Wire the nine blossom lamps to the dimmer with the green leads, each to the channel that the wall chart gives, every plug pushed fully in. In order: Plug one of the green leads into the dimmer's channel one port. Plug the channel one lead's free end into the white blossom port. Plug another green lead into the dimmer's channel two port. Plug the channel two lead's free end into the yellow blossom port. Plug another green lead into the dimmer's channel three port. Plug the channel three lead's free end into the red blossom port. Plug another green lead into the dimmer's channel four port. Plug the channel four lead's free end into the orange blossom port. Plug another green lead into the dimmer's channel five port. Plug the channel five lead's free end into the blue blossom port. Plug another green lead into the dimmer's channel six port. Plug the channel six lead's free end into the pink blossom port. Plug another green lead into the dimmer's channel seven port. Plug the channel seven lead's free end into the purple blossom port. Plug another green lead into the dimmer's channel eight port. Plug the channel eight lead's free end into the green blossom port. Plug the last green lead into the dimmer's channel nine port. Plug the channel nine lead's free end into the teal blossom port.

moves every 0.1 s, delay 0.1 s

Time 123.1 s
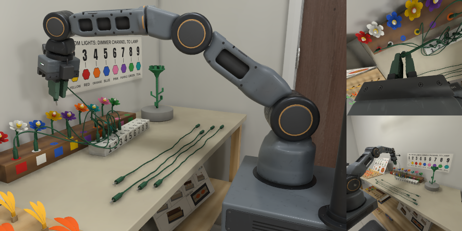C514 R417544467471593521558500581010e515495444

R494553504504489508500
R498545502502494505500
R500531501501497503500
R500518500
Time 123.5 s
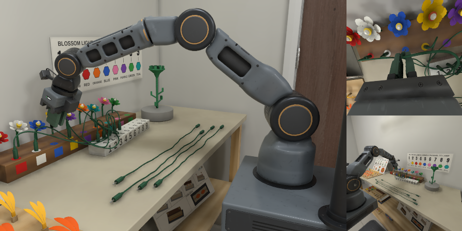C514 R414564468459589522546500589010e514496444

R501508500
R501505500
hold
hold
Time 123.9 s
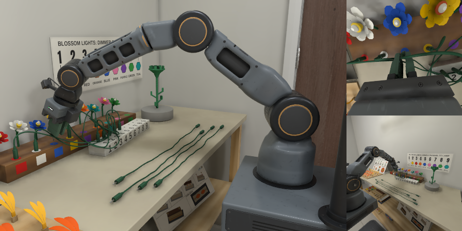C514 R414568468458588521545500589010e514497444

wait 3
R500501501
R500503501
R500505501
R500505500
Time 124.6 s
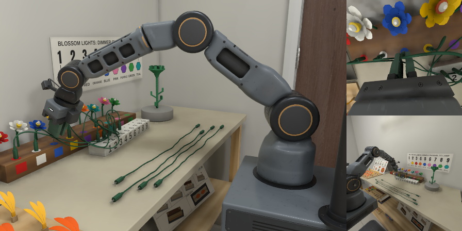C514 R414568468458588521545500589010e514497444

R500505500
R500505500
R500505500
R500505500
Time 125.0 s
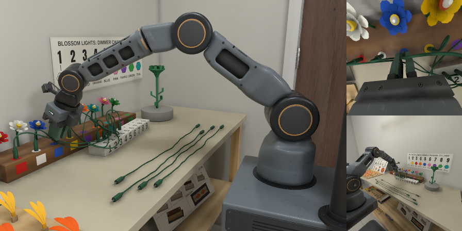C514 R414570468458588521545500589010e513498445

R500506500
R500507500
R500507500
R500508500
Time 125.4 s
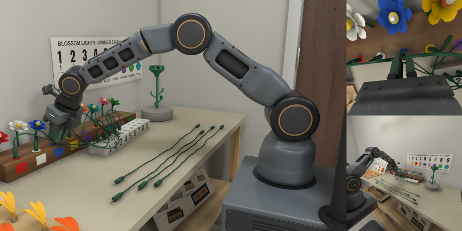C514 R414572468458588522545500589010e513498445

R500509500
R500510500
R500509500
hold
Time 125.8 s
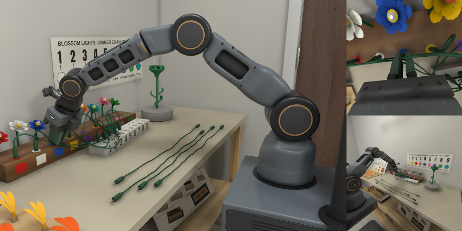C514 R414573468457588522545500589010e512499445

hold
R500504500
R500501500499500498515
R500500500499500499510
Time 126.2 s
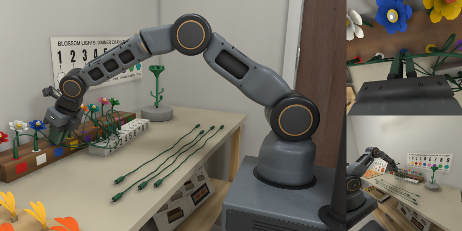C514 R414573468458588522545500589010e513499445

hold
hold
hold
hold
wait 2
